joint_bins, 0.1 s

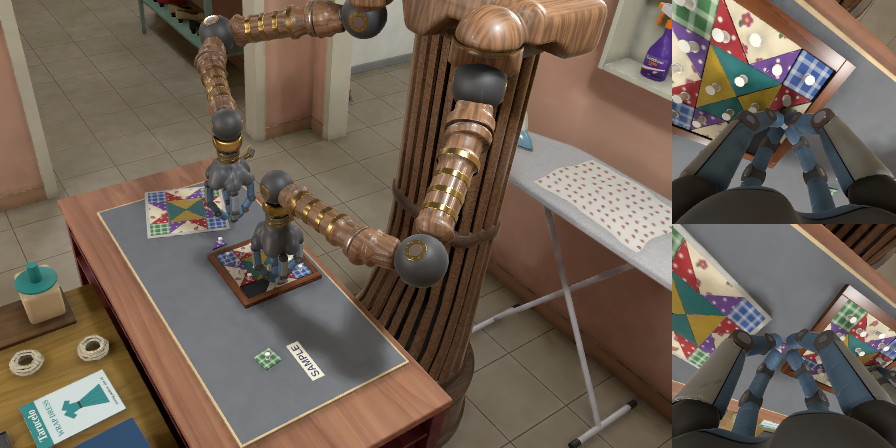R joints 48 77 -108 120 69 -81 -2, 542 -156 972, 0 0 -100, 21 98 0, 17, tips 0 -18 179, 18 0 178, 0 18 179, -19 0 179. L joints 44 62 -105 117 58 -90 65, 520 86 921, -1 0 -100, -98 21 1, 5, tips 0 13 178, 12 0 178, 0 -12 178, -13 0 178. Torso joints 469. Base. Camera 1103 1229 2078, -44 -66 -61, -86 51 6

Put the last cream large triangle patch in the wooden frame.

128 128 128 128 128 128 128 22 128 128 128 128 128 128 128 128 128 128 128 128 128 128 128 128 128 128 128 0 128 128 128 128 128 128 128 128 128 128 128 128 128 128 128 128
